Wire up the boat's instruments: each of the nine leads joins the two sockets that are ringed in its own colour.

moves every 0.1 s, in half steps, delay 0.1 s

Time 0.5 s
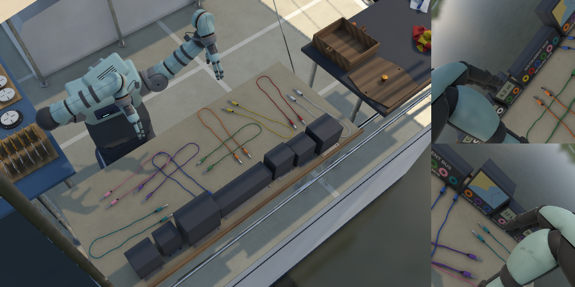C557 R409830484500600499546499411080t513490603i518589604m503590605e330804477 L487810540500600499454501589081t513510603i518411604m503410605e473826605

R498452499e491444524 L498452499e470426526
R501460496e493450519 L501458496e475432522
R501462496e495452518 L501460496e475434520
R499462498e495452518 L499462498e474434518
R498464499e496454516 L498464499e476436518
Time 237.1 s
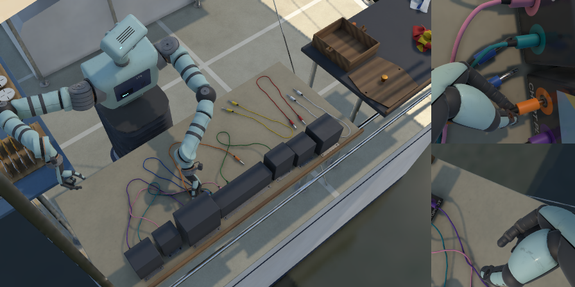C557 R355853433587549495456571445018t513518605i513561605m505537562e274824500 L464898433492533406462412472000t510466605i513453606m506463554e478849536

L518498482t504487496m500499499
L516498485
L514496490
hold
L509496495t504490497i502512496
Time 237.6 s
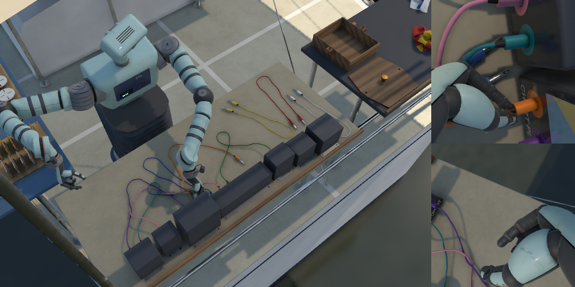C557 R355853433587549495456571445018t513518605i513561605m505537562e274824500 L466898431492534406463412471000t510466605i513454606m506463553e475850534

L503496503t504501499i501502499m500501504
L498496507t503512500i499490500m500500505
L498496507t502515500i499485500m500502507
Lt502515500i499484499m500500505
L498494507t501508500i500491499m499500504
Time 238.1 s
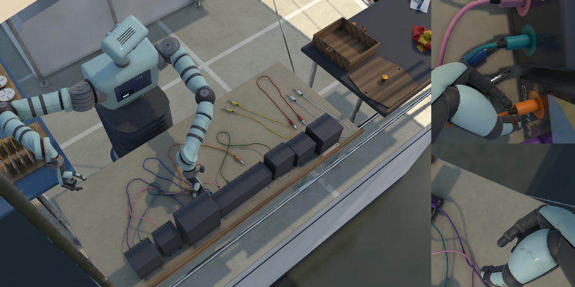C557 R356853432587550495456571445018t513518605i513561605m505537562e275824500 L466898431492533406462412472010t512477605i513444606m506464559e476849535

L496496507t500503500i500497500
L496498507
L498494515i500501500m500500501
L498486528
L495474539
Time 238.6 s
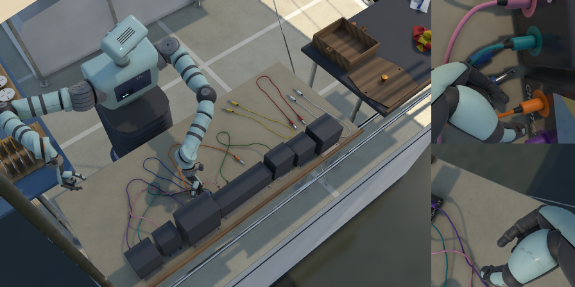C557 R355853432587550495456571445018t513518605i513561605m505537562e274824500 L465898434492533406462412472018t513482605i513439606m505464562e478848536

L492460549
L489446554
L488434550
L490446536
L495472516
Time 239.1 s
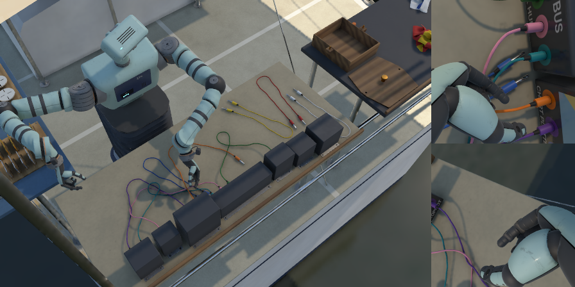C557 R355853433587550495456571445018t513518605i513561605m505537562e274824500 L462885446493533406462412472018t513482605i513439605m505464562e488839543

L499490504
hold
hold
hold
hold
hold
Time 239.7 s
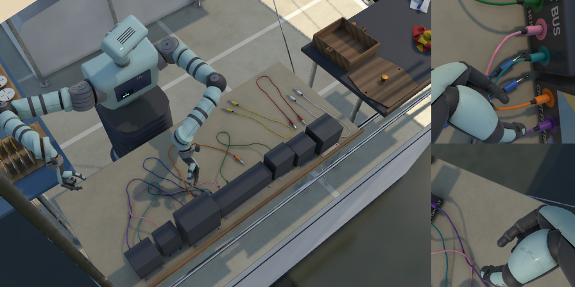C557 R355853433587550495456571445018t513518605i513561605m505537562e274824500 L462883447492533406462412472018t513482605i513439605m505464562e489837544

hold
L516492524509498489500
L533488546518494478500
L541488559523494474500
L545492564525494473500
L546496569525492473500
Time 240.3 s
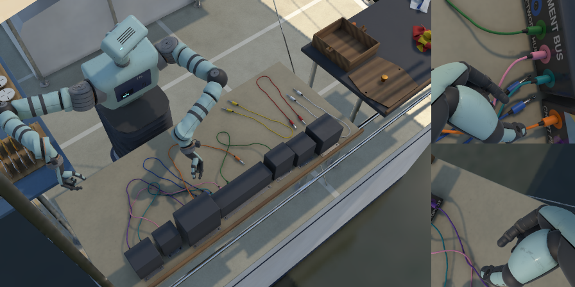C557 R355853432587550495456571445018t513518605i513561605m505537562e274824500 L468882455500544410452421461018t513482605i513439605m505464562e490830546

L547500571525492473500
L549502573525494473500
L552506574525494473500
L554510573526494475500
L553512570528492475500
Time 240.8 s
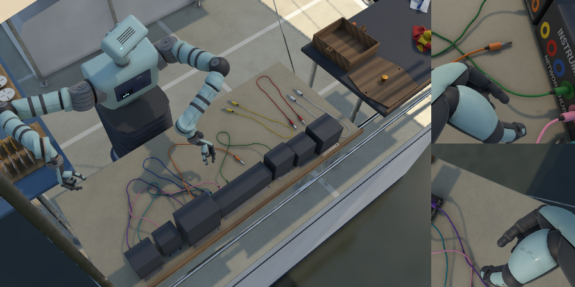C557 R355853432587550495456571445018t513518605i513561605m505537562e274824500 L482884474518561423438446443018t513482605i513439605m505464562e493819552

L551516564528492475500
L549522558528494475500
L548526548528494475500
L545530538528494475500
L542534527526494477500
